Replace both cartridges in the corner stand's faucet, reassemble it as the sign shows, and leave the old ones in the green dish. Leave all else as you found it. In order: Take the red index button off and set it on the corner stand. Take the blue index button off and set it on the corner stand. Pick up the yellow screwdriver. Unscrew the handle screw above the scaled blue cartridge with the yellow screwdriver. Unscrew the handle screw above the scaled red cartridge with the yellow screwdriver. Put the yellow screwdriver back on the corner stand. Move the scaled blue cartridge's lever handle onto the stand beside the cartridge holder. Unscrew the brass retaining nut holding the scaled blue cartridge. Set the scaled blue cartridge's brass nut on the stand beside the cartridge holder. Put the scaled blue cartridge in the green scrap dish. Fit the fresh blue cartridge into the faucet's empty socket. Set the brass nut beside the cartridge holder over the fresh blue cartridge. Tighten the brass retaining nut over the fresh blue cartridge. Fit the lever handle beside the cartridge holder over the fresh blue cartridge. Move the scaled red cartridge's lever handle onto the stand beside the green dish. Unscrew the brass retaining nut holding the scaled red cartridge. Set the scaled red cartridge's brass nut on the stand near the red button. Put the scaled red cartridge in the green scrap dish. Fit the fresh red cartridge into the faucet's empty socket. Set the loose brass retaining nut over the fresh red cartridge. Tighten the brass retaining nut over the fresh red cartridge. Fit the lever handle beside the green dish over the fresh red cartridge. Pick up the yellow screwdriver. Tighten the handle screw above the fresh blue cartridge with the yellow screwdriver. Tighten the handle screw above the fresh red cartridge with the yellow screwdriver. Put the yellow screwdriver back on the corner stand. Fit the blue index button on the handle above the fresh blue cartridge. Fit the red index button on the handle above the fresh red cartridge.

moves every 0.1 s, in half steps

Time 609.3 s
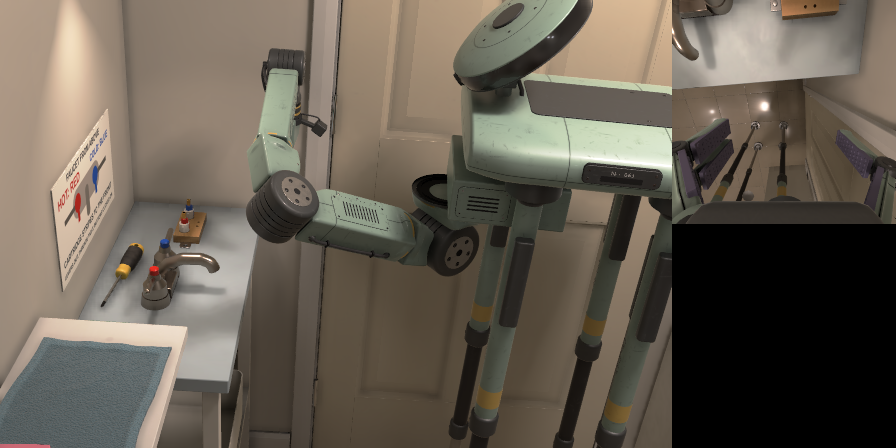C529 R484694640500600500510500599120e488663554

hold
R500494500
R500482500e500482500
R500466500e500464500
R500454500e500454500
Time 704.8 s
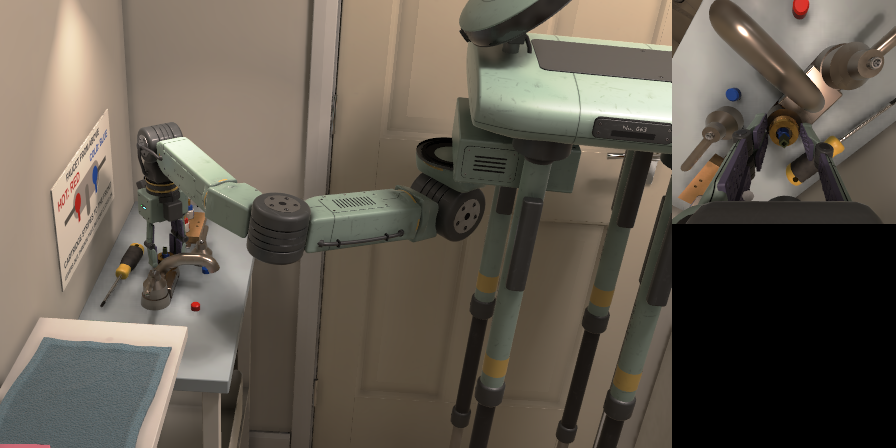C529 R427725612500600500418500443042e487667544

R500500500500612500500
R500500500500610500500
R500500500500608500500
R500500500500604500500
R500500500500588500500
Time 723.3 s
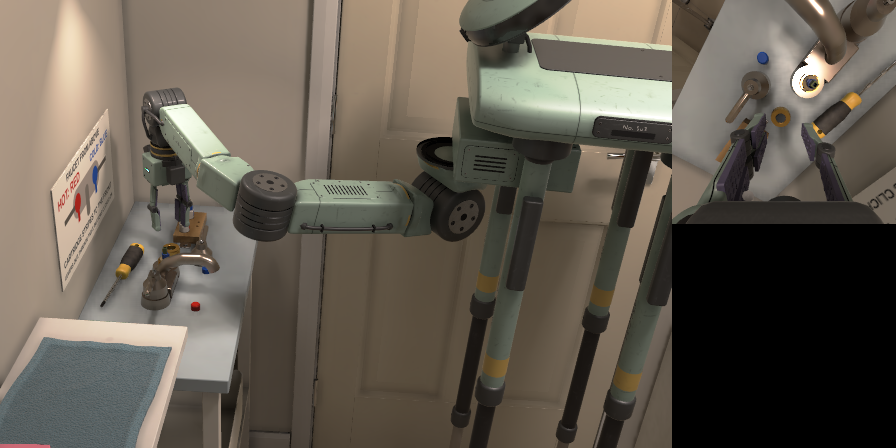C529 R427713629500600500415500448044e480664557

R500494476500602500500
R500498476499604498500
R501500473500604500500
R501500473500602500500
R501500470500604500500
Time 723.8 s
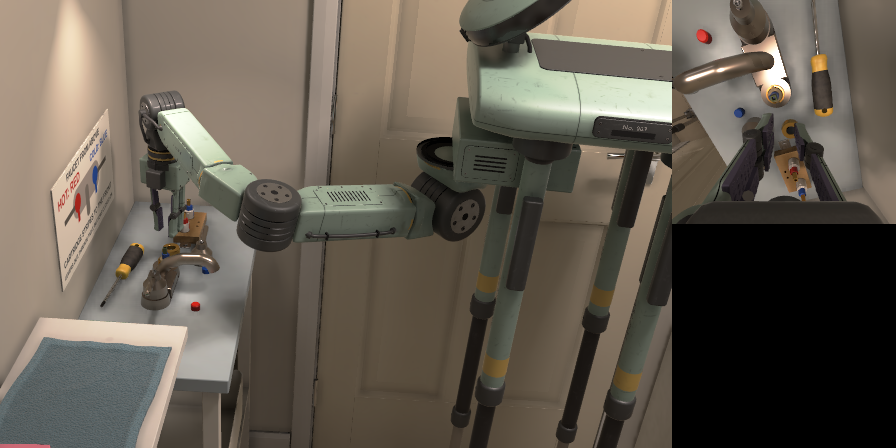C529 R427712621500600500409500542026e482666552

R501500473500604500500
R501502473500606500500
R500504476500604500500
R500508479500602500500
R501512483500594500500
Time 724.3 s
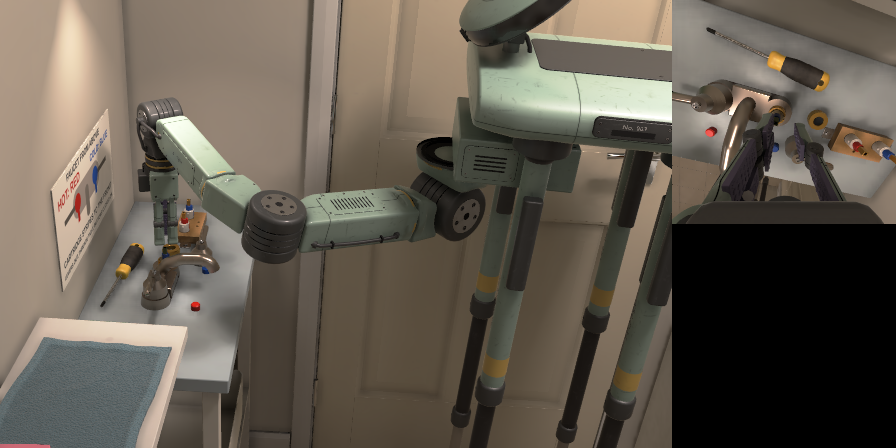C529 R427714615500600500484500599026e485668547

R501530483500562500500
R501544486e505530488
R499538493e503528492
R500524497
R500512500
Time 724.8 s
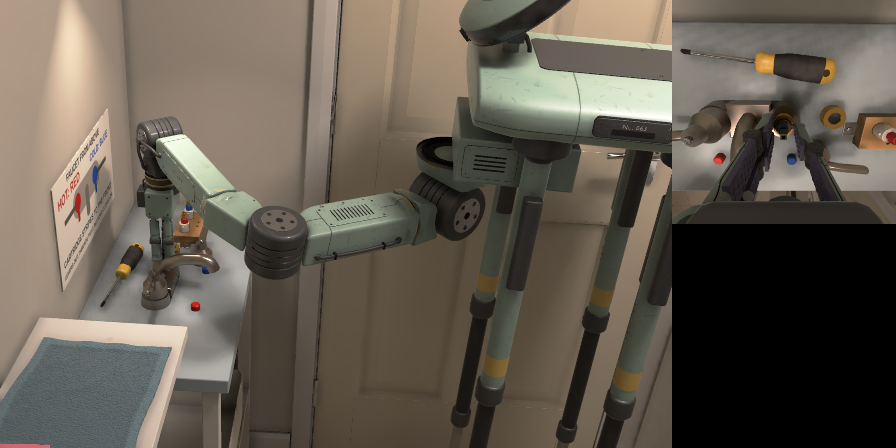C529 R427722612500600500501500600026e486674545

R500504500498500501474
hold
R500498500500500500500
R500500500
hold
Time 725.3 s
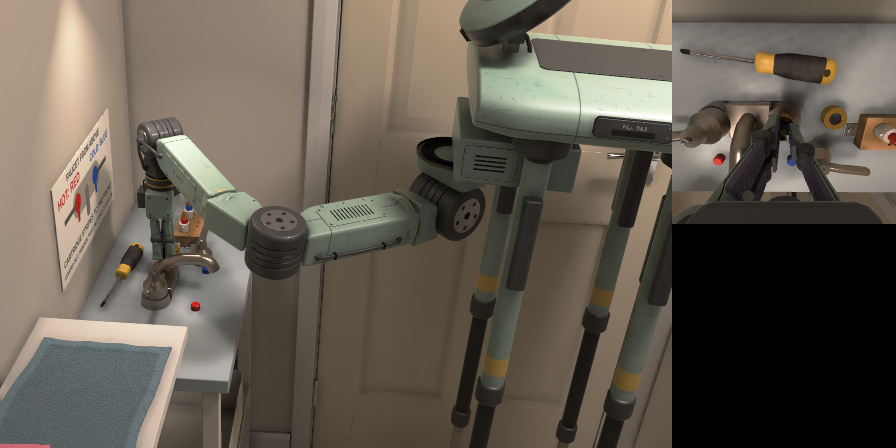C529 R427722612500600500502500600011e486674545

hold
hold
hold
hold
hold
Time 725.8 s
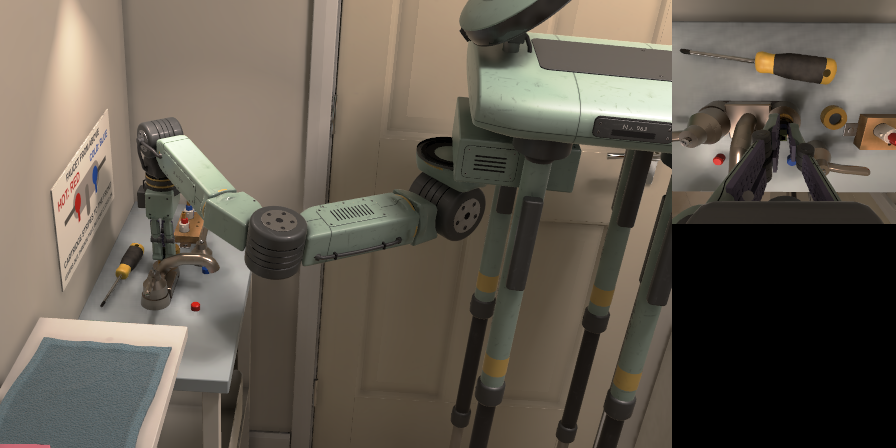C529 R427722612500600500501500600010e486674545

R500486500
R500470500
R500456500
R500446500e501456504
R500408500e505430506
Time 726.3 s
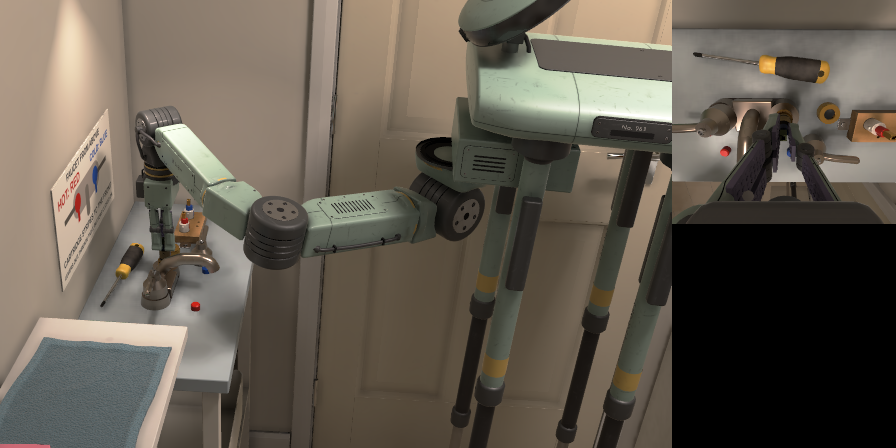C529 R427714612500600500501500600010e486670545

R499388493e511410509
R492414462500498500500e522424495
R480460425499494498500e529460475
R474486393500490497500
R471498380500490500500
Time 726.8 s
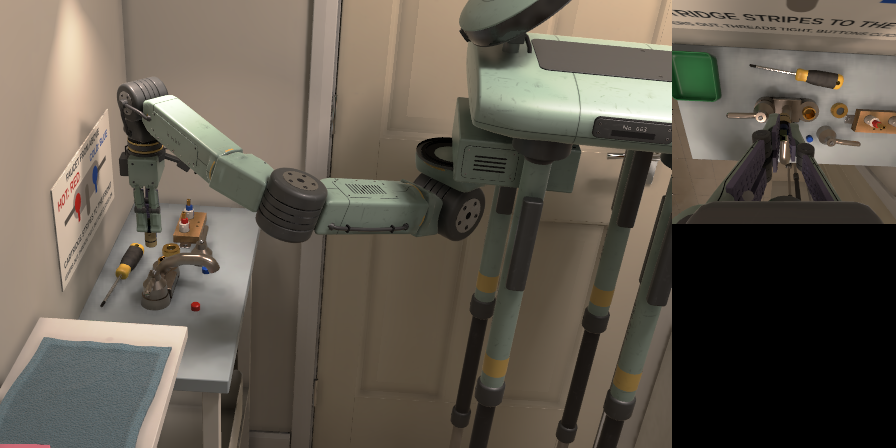C529 R423698594500600500496500600010e492655541

R470500376500490500500
R470502378500490500500
R469502377498490501500
R469502374498490501500
R469504374498490501500
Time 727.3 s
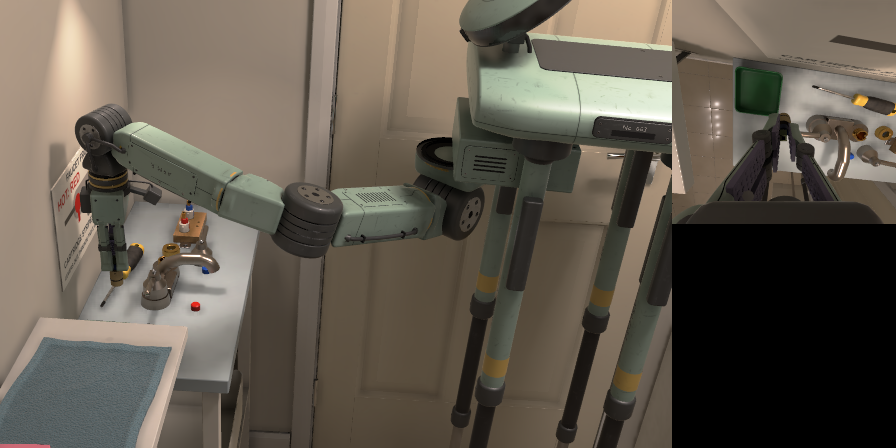C529 R414698560500600501487499599010e498656533

R472510384497490500500
R480530415
R487550448498496501500
R492552475
R498542491
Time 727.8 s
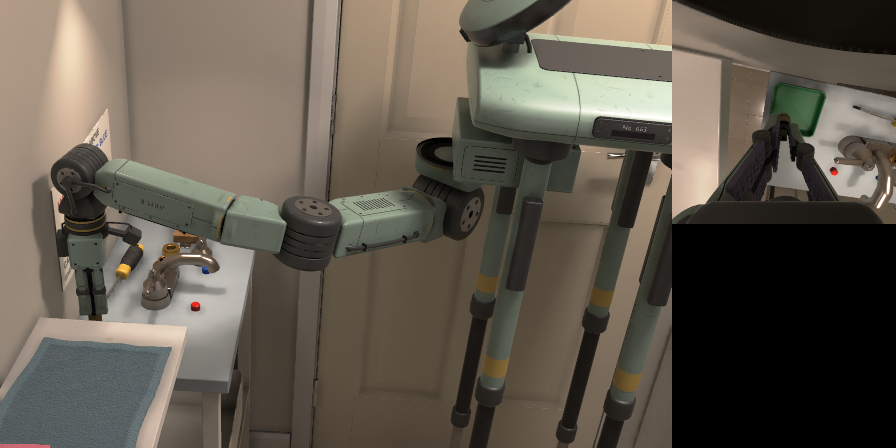C529 R410708543500600500482500598010e498661532

R500528500
R500518500
hold
R500502503
hold
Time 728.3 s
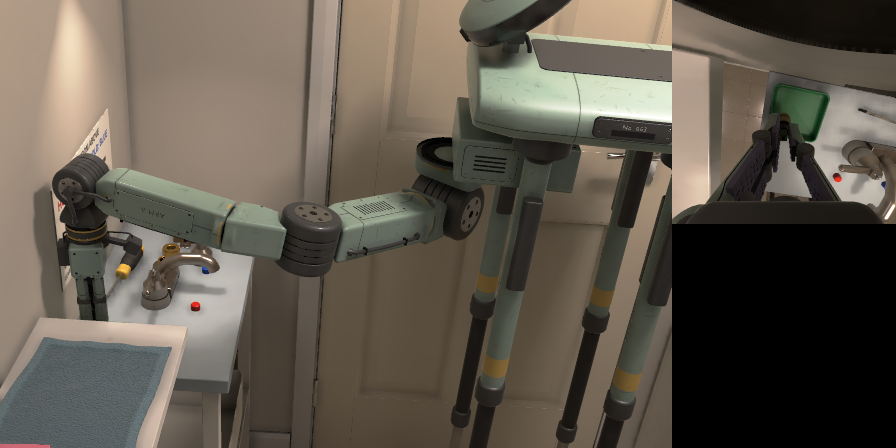C529 R410711543500600500482500598010e499663531

hold
R500500500
hold
R500504500
R498526501
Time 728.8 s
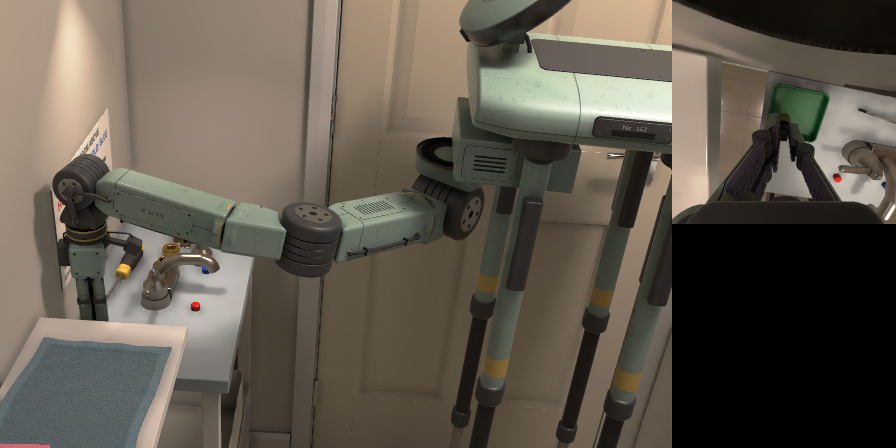C529 R410712543500600500482500598010e499663531

R496548501
R497546500
R500532500
R500520500
R500512500
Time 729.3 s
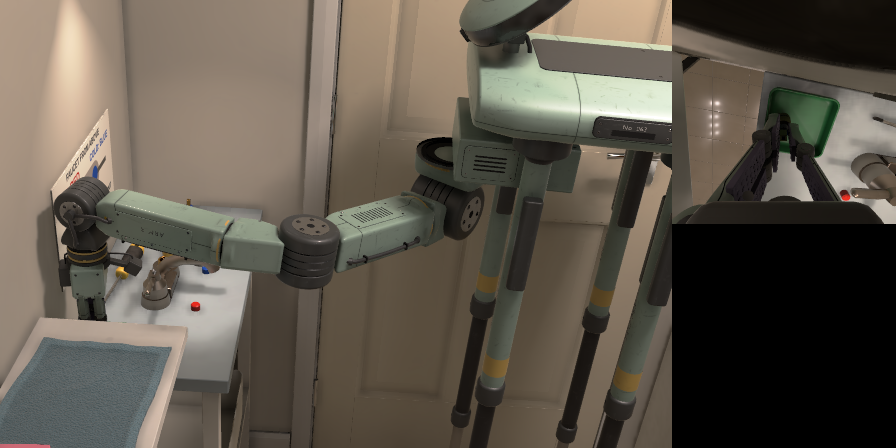C529 R410722543500600500482500598010e499668530

R500506500
hold
hold
R500500500500500500516
hold
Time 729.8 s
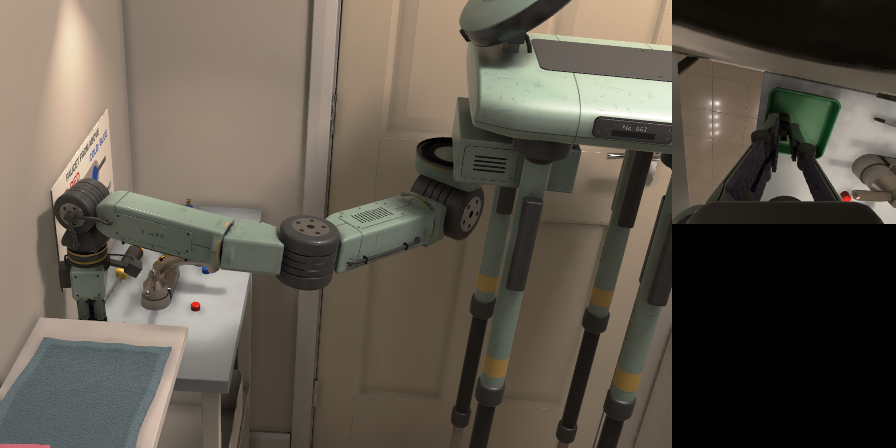C529 R410722543500600500482500598015e499669530

hold
hold
hold
hold
hold
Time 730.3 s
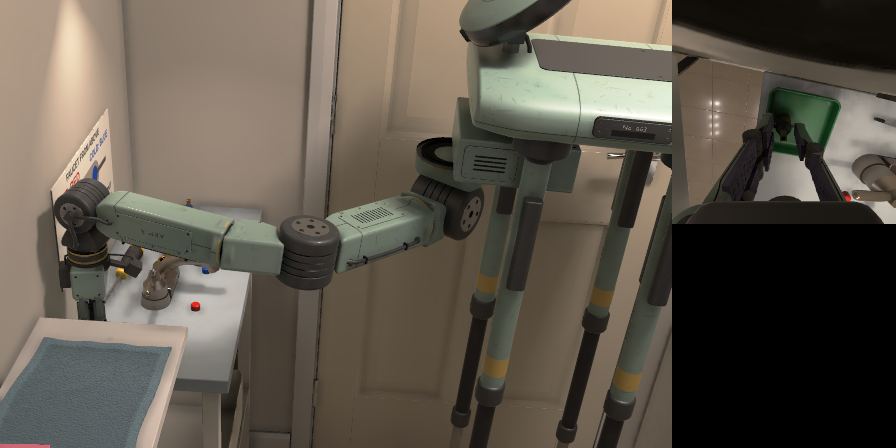C529 R410722543500600500482500598026e499669530

hold
R500460500
R502422506
R508420538500502500500
R513446573500504500500
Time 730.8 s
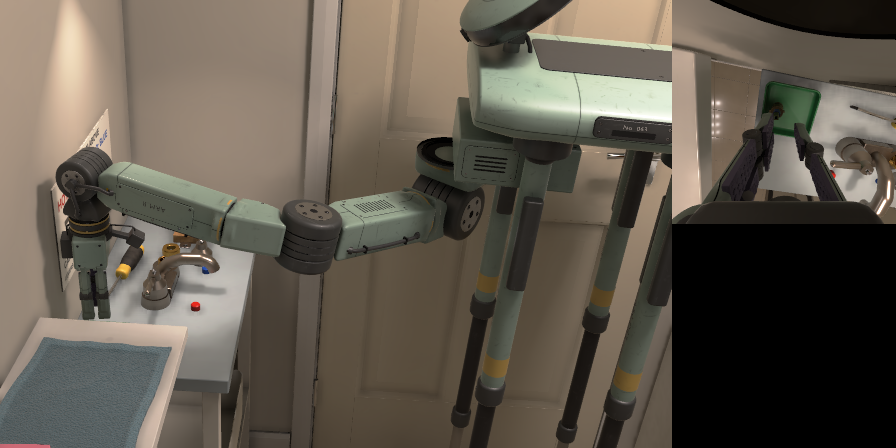C529 R411708548500600500483500599026e499663531

R516474605500506500500
R522492621499506498500
R524500627499506498500
R522500628502506499500
R522500628
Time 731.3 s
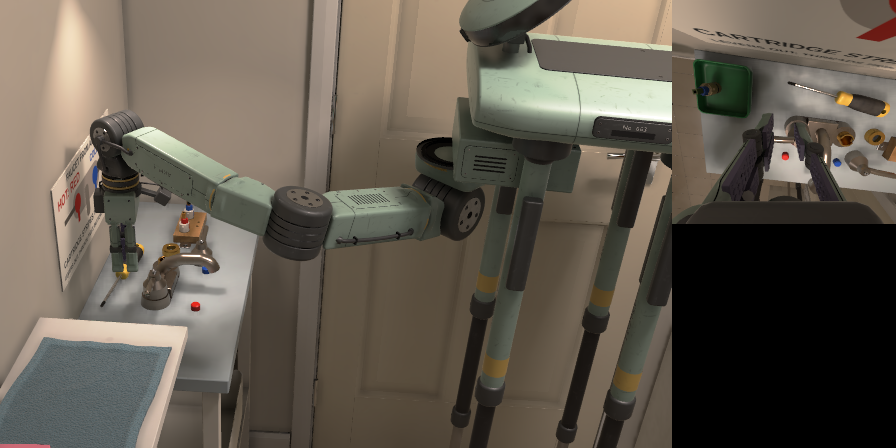C529 R417706582500600500489500599026e495660536

R522500628502504499500
R521500627500506500500
R522500628500508500500
R523502625502506499500
R521502627503506500500
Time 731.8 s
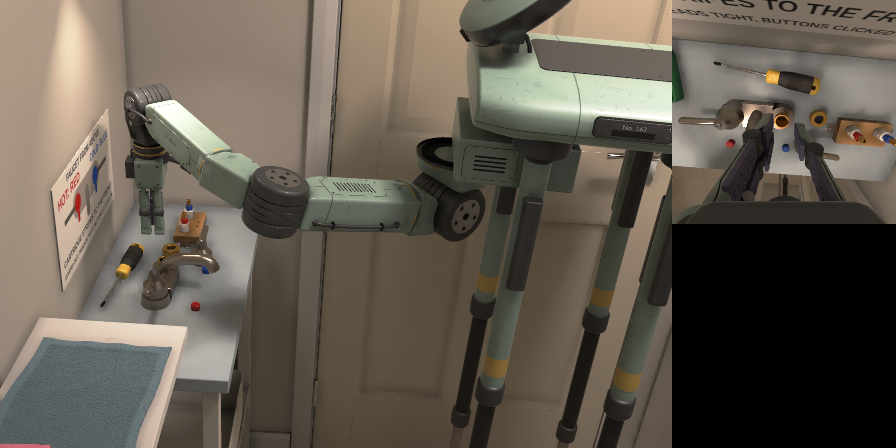C529 R423707617500600500494501600026e485658550

R522500628501506502500
R523500622500506500500
R522500628502506499500
R521500627502506499500
R519500612501506502500
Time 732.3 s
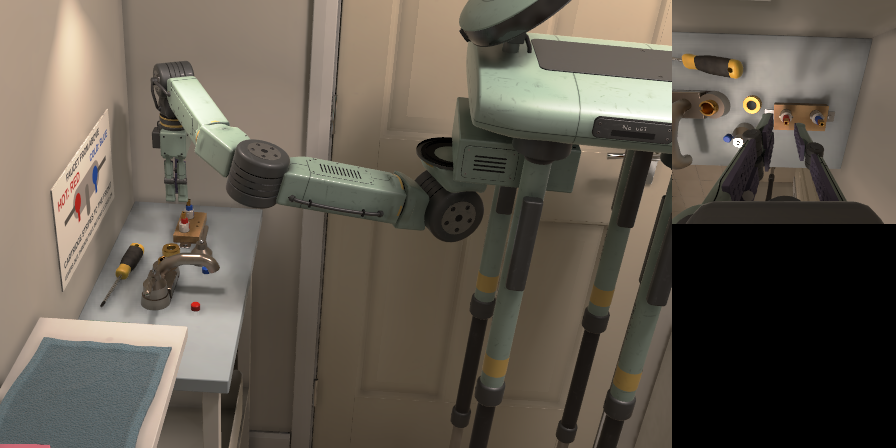C529 R429707652501600500500500600026e476658573

R519504597501504502500
R513516565
R506528537500502500500
R500526513
R500518503
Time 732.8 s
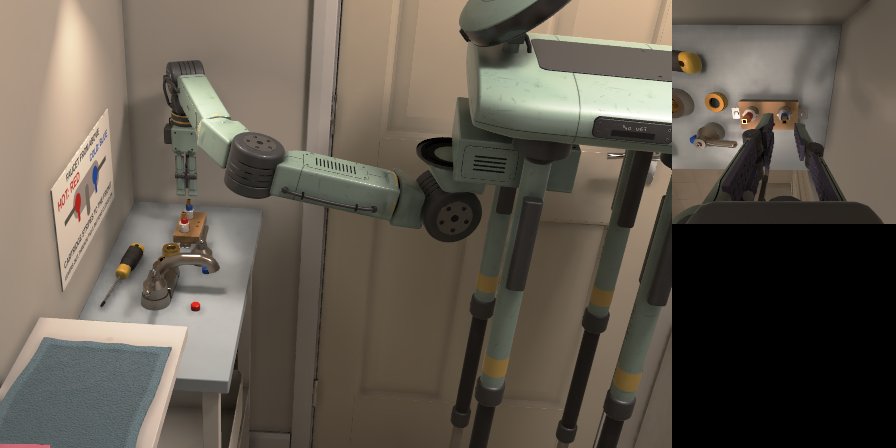C529 R431712664500600499502501600026e474659585

hold
hold
hold
R501524502
R503546503
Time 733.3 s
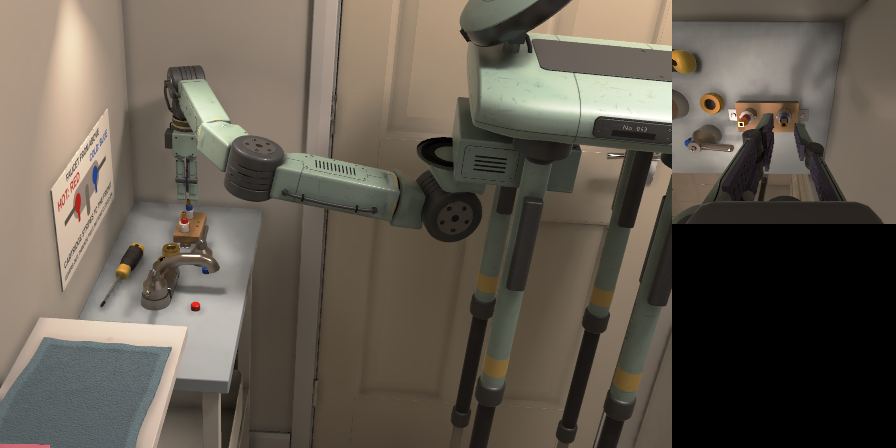C529 R432716664500600499502501600026e473661585

R501548502
R500530500
R502518499
R500512500
hold
